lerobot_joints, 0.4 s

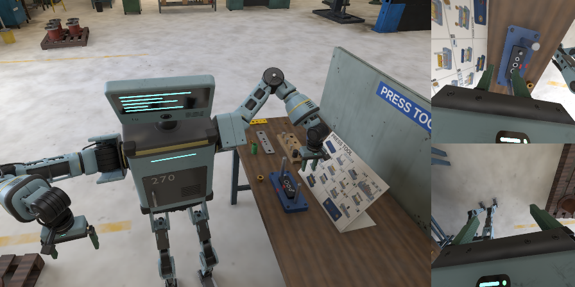R joints 131 73 -101 122 107 -100 50, 345 -350 315, 0 1 -100, 0 -100 -1, 110. L joints 55 137 -78 117 112 -58 -30, 97 629 201, -1 0 -100, -12 -99 0, 39. Torso joints 505. Base. Camera 930 -62 1087, -77 21 -60, 27 96 0
{"right_j1.pos": 131.2, "right_j2.pos": 72.7, "right_j3.pos": -100.9, "right_j4.pos": 121.5, "right_j5.pos": 107.4, "right_j6.pos": -100.5, "right_j7.pos": 49.6, "right_grip.pos": 100, "left_j1.pos": 55.1, "left_j2.pos": 137.1, "left_j3.pos": -77.8, "left_j4.pos": 117.0, "left_j5.pos": 111.7, "left_j6.pos": -58.2, "left_j7.pos": -29.8, "left_grip.pos": 36, "t1.pos": 504.8, "forward.pos": 0.0, "left.pos": 0.0, "turn_left.pos": 0.0}

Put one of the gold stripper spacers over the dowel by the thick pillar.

{"right_j1.pos": 131.2, "right_j2.pos": 72.5, "right_j3.pos": -100.9, "right_j4.pos": 121.6, "right_j5.pos": 107.4, "right_j6.pos": -100.5, "right_j7.pos": 49.9, "right_grip.pos": 100, "left_j1.pos": 55.1, "left_j2.pos": 137.0, "left_j3.pos": -78.0, "left_j4.pos": 116.8, "left_j5.pos": 111.8, "left_j6.pos": -58.2, "left_j7.pos": -30.0, "left_grip.pos": 36, "t1.pos": 504.8, "forward.pos": 2.7, "left.pos": 17.5, "turn_left.pos": 4.0}
